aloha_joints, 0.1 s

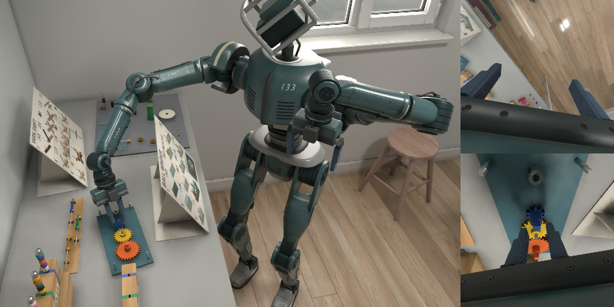R joints 80 44 -110 60 -60 52 111, 570 -308 850, 12 35 -93, -95 32 -1, 29. L joints 139 57 -106 110 -57 106 -124, 358 260 1247, 0 0 -100, -4 100 0, 110. Torso joints 453. Base. Camera 1172 555 1932, -65 -43 -63, -57 82 2
[2.426, 0.999, -1.843, 1.914, -0.988, 1.848, -2.167, 1.00, 1.390, 0.769, -1.919, 1.041, -1.043, 0.914, 1.941, 0.26, 0.453, 0.000, 0.000, 0.000]

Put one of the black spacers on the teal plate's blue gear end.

[2.425, 0.998, -1.843, 1.914, -0.988, 1.848, -2.168, 1.00, 1.437, 0.793, -1.923, 1.085, -1.056, 0.944, 1.975, 0.26, 0.453, 0.000, 0.000, 0.000]
